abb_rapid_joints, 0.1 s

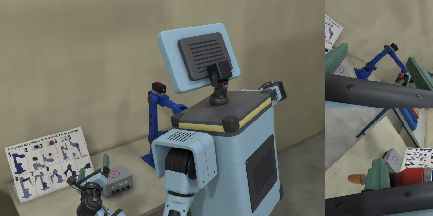R joints 96 93 -109 120 -31 41 -155, 340 -296 313, 24 85 -47, 55 28 79, 0. L joints 2 25 26 123 -67 54 -25, 405 302 417, 66 -72 19, -68 -47 56, 110. Torso joints 499. Base. Camera -490 1024 1133, 56 -73 -39, -80 -61 -1
T_ROB_R: MoveAbsJ [96.0,93.1,-109.0,120.0,-30.8,40.9,-154.9], vmax, fine, tool0;
T_ROB_R: g_MoveTo 0.0;
T_ROB_L: MoveAbsJ [1.8,24.8,25.9,123.3,-67.5,53.7,-25.2], vmax, fine, tool0;
T_ROB_L: g_MoveTo 110.0;
Set_torso [498.5];
Set_base [0.0,0.0,0.0];

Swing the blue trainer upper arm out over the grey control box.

T_ROB_R: MoveAbsJ [95.7,90.8,-108.9,116.6,-29.5,41.2,-155.8], vmax, fine, tool0;
T_ROB_R: g_MoveTo 0.2;
T_ROB_L: MoveAbsJ [2.0,24.9,25.7,123.3,-67.6,53.6,-25.1], vmax, fine, tool0;
Set_base [0.2,0.1,0.0];
